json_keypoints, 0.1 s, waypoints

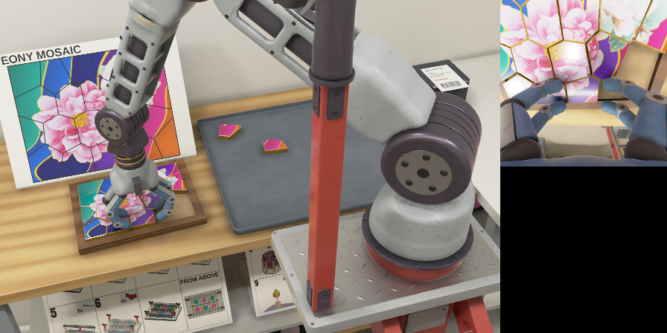R 559 428 29, 0 0 -100, 5 -100 0, 55, tips 18 -36 134, 18 35 135, -18 34 134, -18 -35 135. Base. Camera -400 414 903, 76 -17 -63, -25 -97 -4
{"arm": {"points": [558.5, 428.3, 148.6, 556.6, 465.9, 28.6, 560.6, 390.8, 28.6], "thumb": [18.4, -36.0, 134.4], "index": [18.4, 35.2, 135.2], "middle": [-18.4, 34.2, 133.8], "ring": [-18.4, -35.5, 135.1]}, "base": [0.0, 0.0, 0.000]}

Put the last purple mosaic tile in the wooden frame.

{"arm": {"points": [560.6, 412.9, 157.6, 555.0, 450.5, 37.6, 566.2, 375.4, 37.6], "thumb": [18.4, -35.0, 134.4], "index": [18.4, 35.2, 134.2], "middle": [-18.4, 33.7, 133.2], "ring": [-18.4, -35.5, 134.1]}, "base": [0.0, -0.1, 0.000]}
